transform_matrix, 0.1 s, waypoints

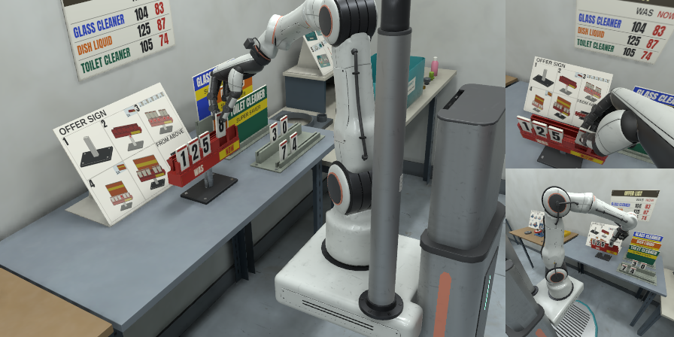R 570 -169 1058, 5 42 -91, 100 -7 2, 0, tips 21 55 177, 33 75 178, 9 77 178, -14 61 79, -31 59 72. Base. Camera -358 980 1626, 52 -72 -46, -83 -55 -7
matrix: 0.052 0.997 0.049 0.570 0.905 -0.068 0.421 -0.169 0.423 0.022 -0.906 1.058; gripper: 0.000; thumb: 0.021 0.055 0.177; index: 0.033 0.075 0.178; middle: 0.009 0.077 0.178; ring: -0.014 0.061 0.079; little: -0.031 0.059 0.072
base: 0.000 0.000 0.000

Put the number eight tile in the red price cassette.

matrix: 0.051 0.997 0.052 0.568 0.936 -0.065 0.347 -0.162 0.349 0.031 -0.937 1.054; thumb: 0.023 0.069 0.172; index: 0.032 0.067 0.175; middle: 0.009 0.072 0.175; ring: -0.015 0.060 0.079; little: -0.030 0.059 0.072
